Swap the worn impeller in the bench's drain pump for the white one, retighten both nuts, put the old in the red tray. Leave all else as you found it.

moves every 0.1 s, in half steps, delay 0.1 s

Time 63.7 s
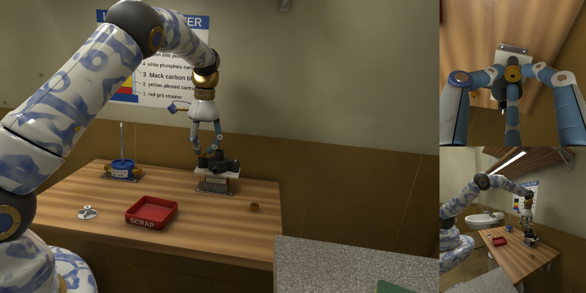C519 R496571459500600500564500577027t500479647i519511647m482511646e466494384

R500500500499612498500
R500500500500612500500
R500500500502612499500
R500500500501612497500
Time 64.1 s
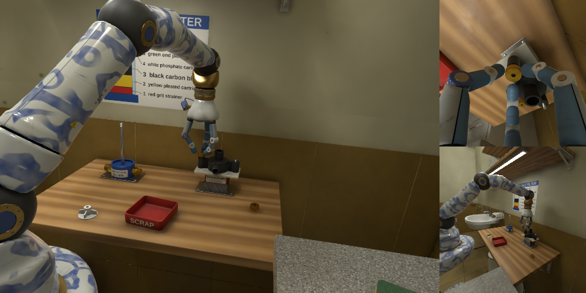C519 R496571459500600500599500514027t500479647i519511647m482511646e464494386

R500500500499612498500
R500498500500612500500
R499498498502612499500
R500500500501612497500
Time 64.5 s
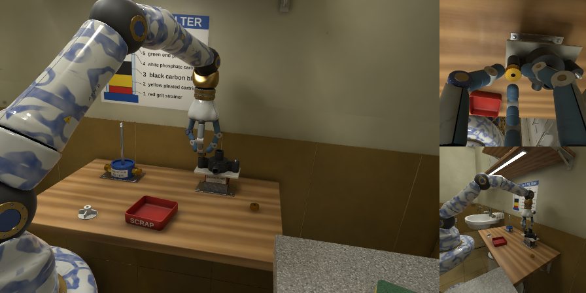C519 R496570459500600500569500428027t500479647i519511647m482511646e458493388

R500500500499612498500e486500508
R500500500499610498500
R500504500501594497500
R498510501502572499500
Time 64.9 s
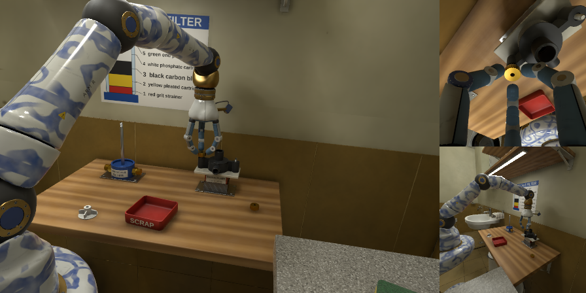C519 R497571459500600500503500400027t500479647i519511647m482511646e456493390

R500506500500540500500
R502502499500514500500
hold
hold
